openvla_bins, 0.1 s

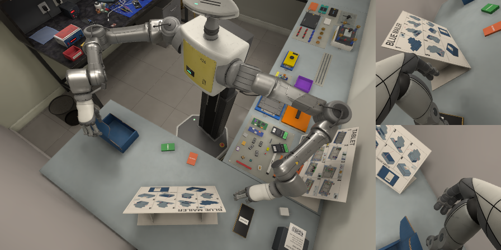R -416 8 864, 0 49 87, 7 87 -49, 51, tips 13 17 134, 25 85 135, 7 84 135, -11 85 131. L 291 336 884, -4 53 85, 99 -10 11, 104, tips 9 10 133, 25 -112 135, 7 -113 135, -11 -43 71. Base. Camera 1092, 0 -49 -87

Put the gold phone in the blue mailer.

128 128 128 128 128 128 127 128 128 128 128 128 128 128 128 128 128 128 128 128 128 128 128 128 128 255 128 128 128 128 128 128 128 128 128 128 128 128 128 128 128
